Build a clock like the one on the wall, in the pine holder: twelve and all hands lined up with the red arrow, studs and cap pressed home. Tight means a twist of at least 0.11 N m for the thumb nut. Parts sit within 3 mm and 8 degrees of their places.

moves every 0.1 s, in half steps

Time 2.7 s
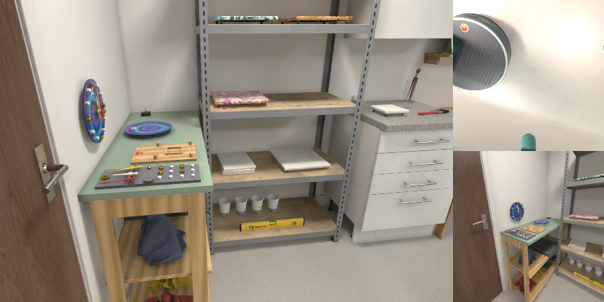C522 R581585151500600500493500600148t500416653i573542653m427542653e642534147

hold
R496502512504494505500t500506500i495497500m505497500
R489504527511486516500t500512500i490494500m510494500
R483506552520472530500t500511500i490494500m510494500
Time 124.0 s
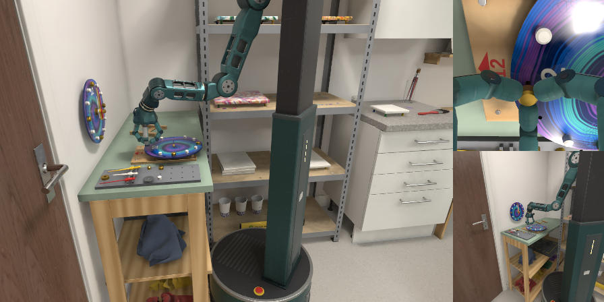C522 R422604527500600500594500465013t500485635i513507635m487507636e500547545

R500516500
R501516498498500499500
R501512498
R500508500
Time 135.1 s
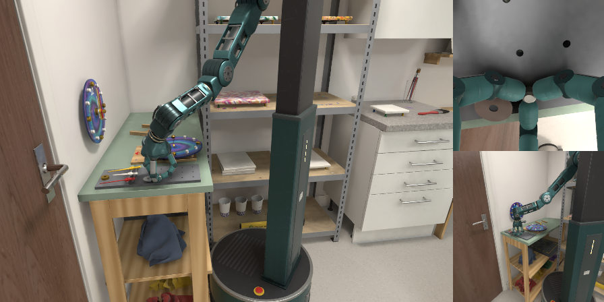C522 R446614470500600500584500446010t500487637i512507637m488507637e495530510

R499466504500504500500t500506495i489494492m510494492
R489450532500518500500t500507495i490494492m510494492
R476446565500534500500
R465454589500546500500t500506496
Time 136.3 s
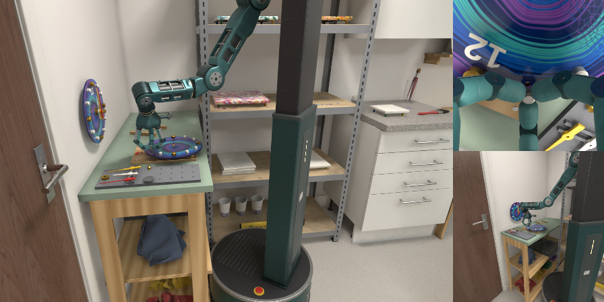C522 R428604515500600500516500401008t500488635i511506636m489506636e487538532

hold
R501500498
hold
hold
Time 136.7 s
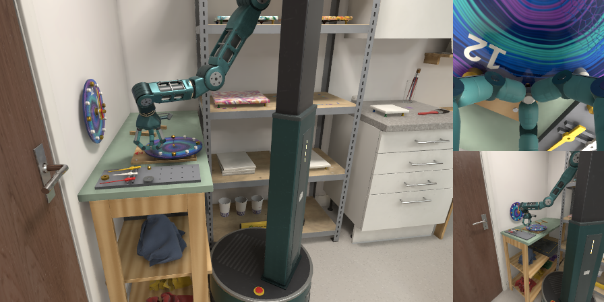C522 R428605515499600500516500401008t500488635i511506636m489506636e487538532

R498506499501500498500
R497512498
R497514498
R500512500
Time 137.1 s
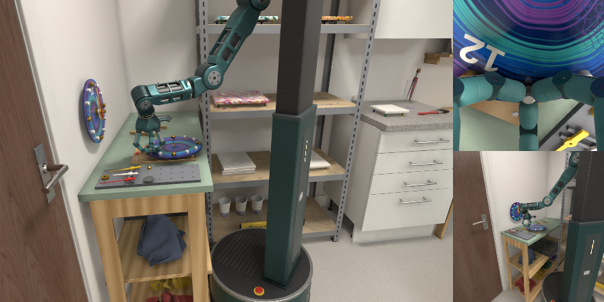C522 R428607515500600501516501401008t500488635i511506636m489506636e486536531

R500506500
hold
R500500500
hold
Rt500504497i493496495m507496495
R500502500t500501499i497498498m503498498
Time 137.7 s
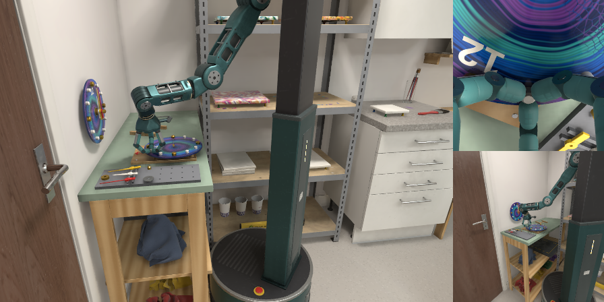C522 R428608515500600501516501401008t500488635i511506636m489506636e486536531

Rt500499500i501500500m499500500
Rt500499500m499501500
Rt500498500i502501500m498501500
Rt500498500i502501500m498501500
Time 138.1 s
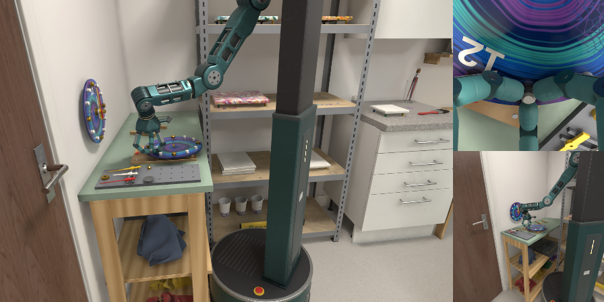C522 R428608515500600501516501401012t500486636i512507636m487507636e486536531

Rt500494500i506503500m495503500
R500494500t500492500i508505500m493504500
R500482500
R500470500i504502500
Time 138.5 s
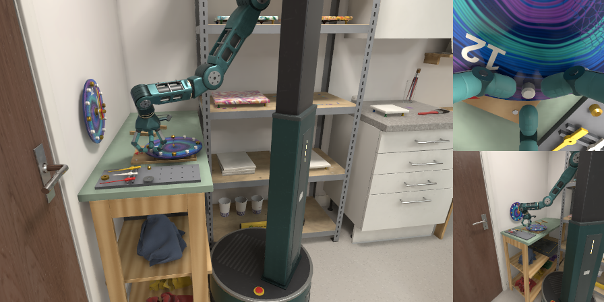C522 R428605515500600501516501401028t500478636i520511636m481511636e486537531

R502464501498500499500
R502476501
Rt500499501
hold
hold
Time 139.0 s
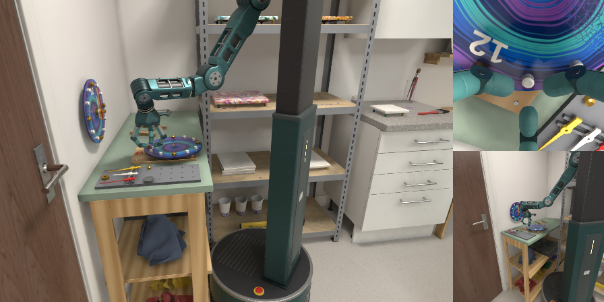C522 R428601515501600500516500401030t500476637i520512636m480511636e487537532

R505484506t500498500i502501500m497502500
R517468518t500492500i507504500m492504500
R537460538500494500500t500489505i512507507m488507507
R555464557500490500500t500486512i515509514m485509514
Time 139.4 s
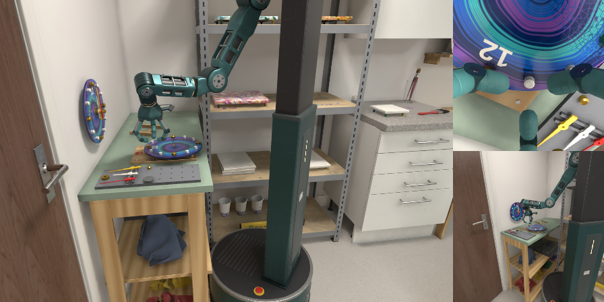C522 R430597518500600500517500401039t500472637i524514636m476514636e492541535

R561486564500486500500t500483515i513507513m488507513
R556512558502486501500t500482510i516509509m484509509
R535532534502492501500t500481504i516509504m484509504
R512538511t500481501i517510502m483510502
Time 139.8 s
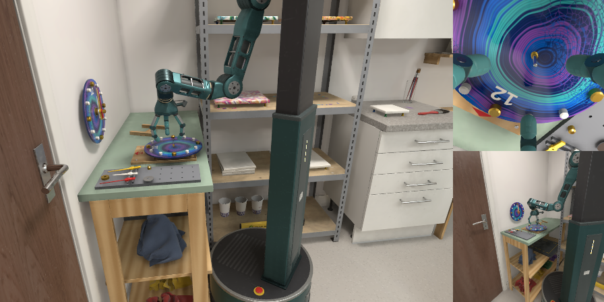C522 R443596530499600500526500404087t500448653i545526652m455526652e505548544

R500526500t500481500i516509501m483510501
R498510499t500482500i516509500m484509500
Rt500481500i516509500m484509500
Rt500486500i513508500m487507500
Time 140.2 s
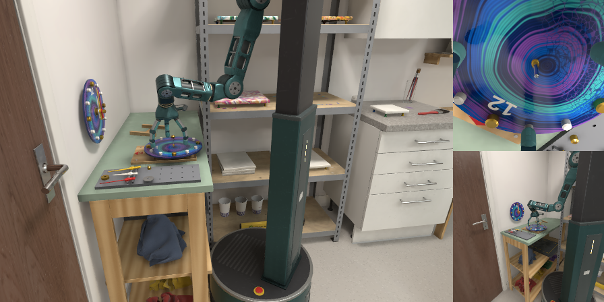C522 R443600530500600500526500404128t500427653i562536653m437536653e506548545

hold
Ri503502500m497502500
hold
hold
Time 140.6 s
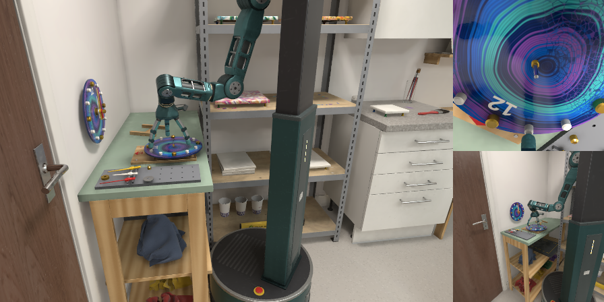C522 R443600531499600500526500404148t500416653i573542653m427542653e506548545

hold
hold
R499512502492498507500
R499526502487496510500
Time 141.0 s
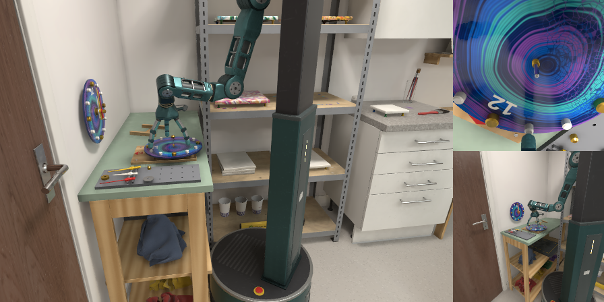C522 R443601530498600498527499404148t500416653i573542653m427542653e507549545

R505532506497496500500
R511530508511498488500
R513534510518500483500
R512540507517500481500m507496503
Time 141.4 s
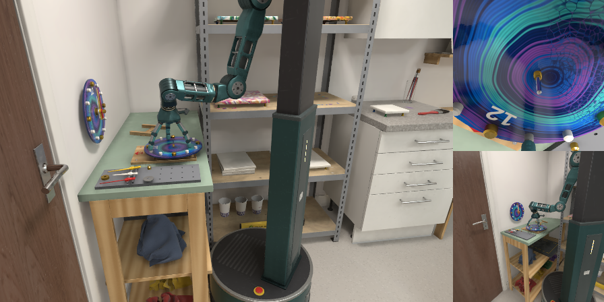C522 R444604532498600499528499404148t500416653i574542653m419547648e507549546

R509540504516500482500m511494505
Rt500500499m514492507
Ri499499500m517490509
R506536502514500485500m519489510
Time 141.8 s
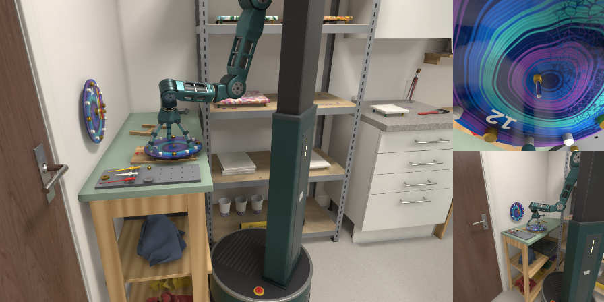C522 R444604532499600499528500404148t500415652i574543652m417548646e507549546

R500520497505500494500i498499500m521488510
R494504491497500500500m523487511
R490484490502500497500t500502502m522487510
R495470496510500490500i497499501m519489507
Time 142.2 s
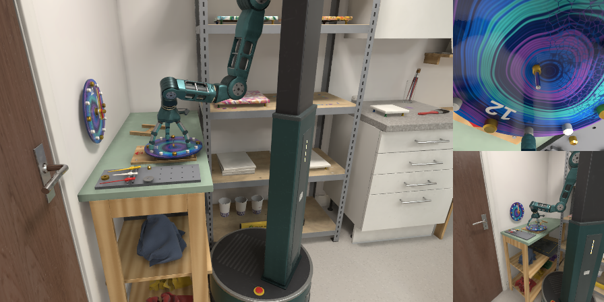C522 R443602531496600495528497404148t500415652i573542652m430540654e509549547

R517476521510500490500t500501501i499500501
R534492538m497501499
R527500531503500500500i501500500m488507496
R510500513m486508495
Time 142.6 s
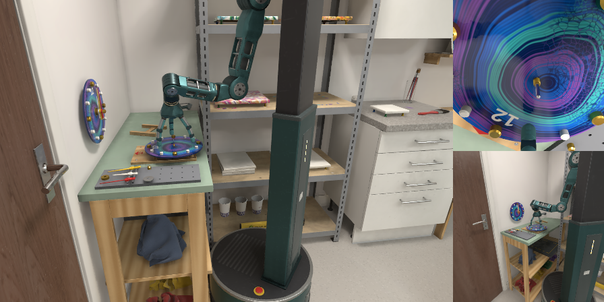C522 R447600536500600500528500404144t500416653i573542653m437537656e511550548

hold
R497502498
hold
hold
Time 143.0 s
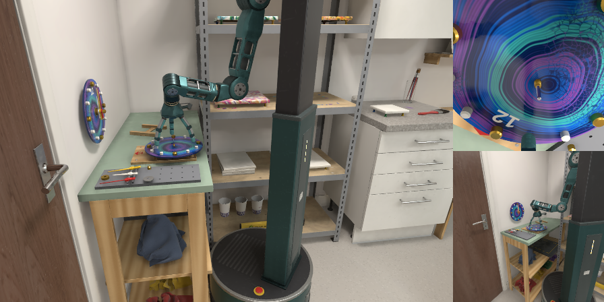C522 R447600536500600500528500404148t500416653i573542652m428542653e511550548

R502514501510500503500
R502528501516500505500
R504532495503500500500
R507532490486500495500
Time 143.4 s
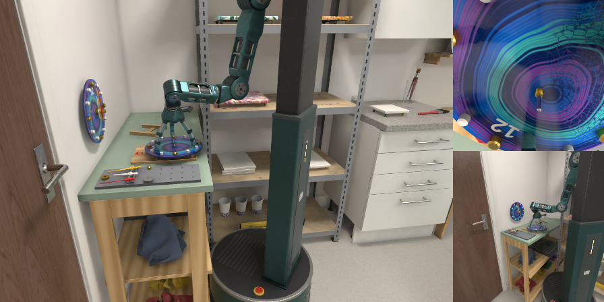C522 R447603536498600506528507404148t500413651i573542652m428542653e511550547

R509536492479500491500
R509542494479500491500t500508503
R507542500480500493500t500512505
R506538505483500492500t500516507m499500500
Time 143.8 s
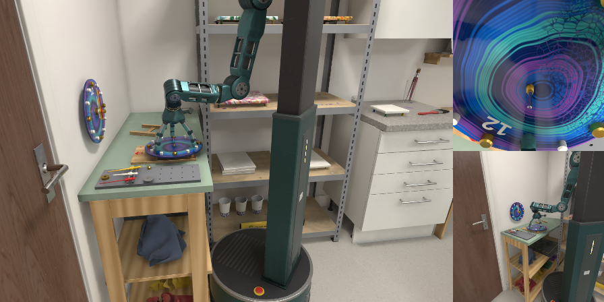C522 R448604534498600502528502404148t500404647i574543652m427542653e511550547

R503524510494500495500t500519508i498499501
R499506514504500498500t500522509
R498486516495500496500t500521508i496498502
R496470512485496496500t500517506m503498501
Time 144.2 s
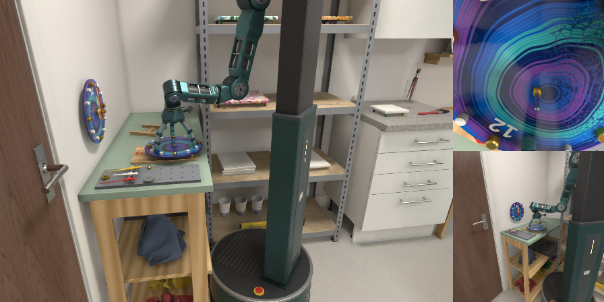C522 R448603536499600506528506404148t500419654i574542652m425543652e511550547

R493470502485474496500t500510503i499499501
R490482497494452498500t500496499
R486498495498442499500t500489497i501501500
R486510495497444500500t500489496
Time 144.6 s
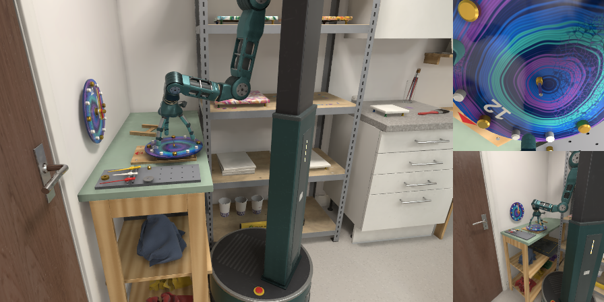C522 R445599536500600501556500417147t500423655i573542653m427542653e514551549

R492510497499466502500t500493497
hold
R500500500
hold
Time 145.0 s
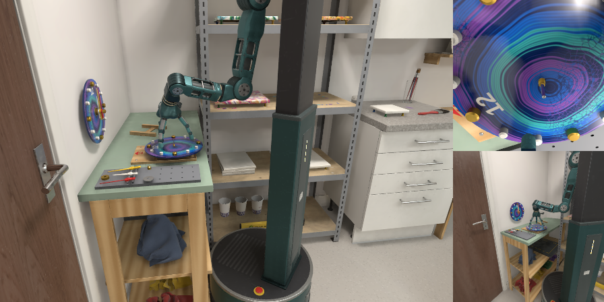C522 R444600535500600500568500426148t500416652i573542653m427542653e516551550

R500502500502500501500
R501514498507500508500
R502526497510500510500
R508530493500500500500
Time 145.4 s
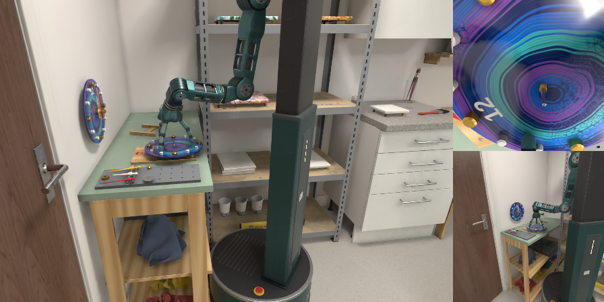C522 R444603535495600505568507427148t500414652i573542653m427542653e517551551

R512530491488502489500
R515534494483502482500
R514540495482500481500t500508504
R511540498t500513506i499499500
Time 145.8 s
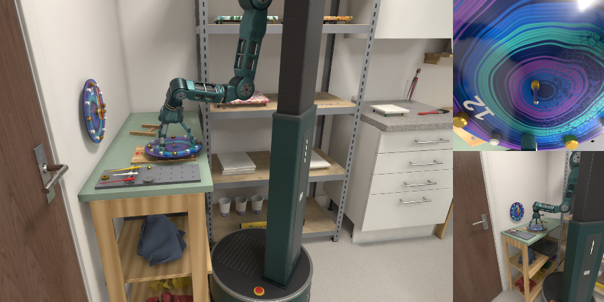C522 R446604533498600500568501426148t500403646i574543653m427542653e516551550

R509540502t500518508
Rt500521509
R508536503t500524510
R502522507496500492500t500526511i497498501
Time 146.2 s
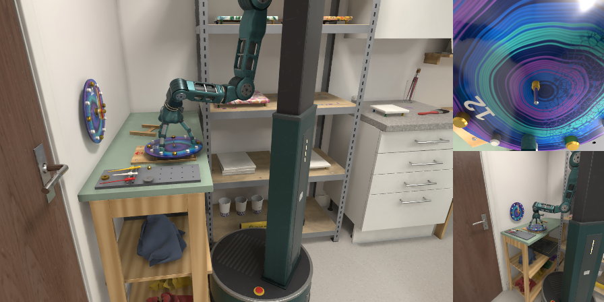C522 R446604533497600502567503426148t500406648i575543652m427542652e516551550

R497504510503500500500t500527511
R493486512495500494500t500525508i496498501
R498472506487500487500t500520505i497498501
R526480495i500500501
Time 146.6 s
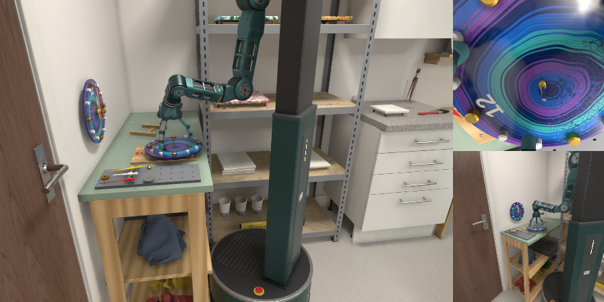C522 R445600535498600502567502426140t500432657i571541652m427542652e516551551

R548494486t500500499i501501500
R536500489t500486496
R512500497t500484496
Rt500487497
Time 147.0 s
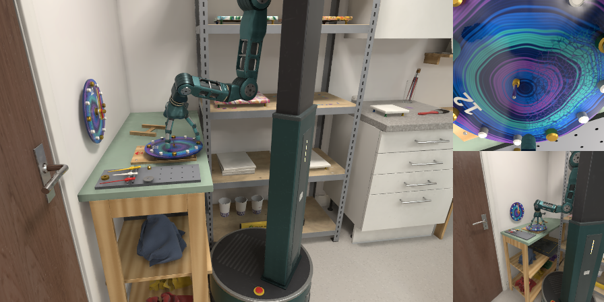C522 R452600533499600500567501426148t500420654i573542653m427542652e520552552

Rt500494498
hold
hold
R498512499503502490500
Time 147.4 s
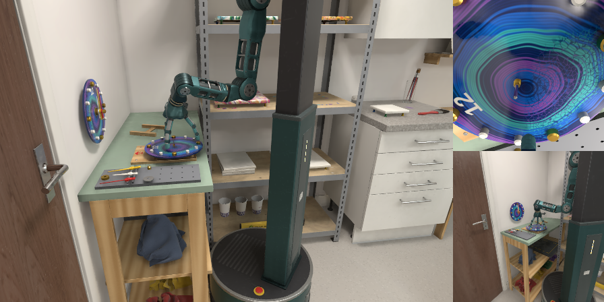C522 R451600533501600500567500426148t500416652i573542653m427542652e520552552

R495526496503502482500
R491530496499502494500
R490528497497500510500
R493528500497500518500
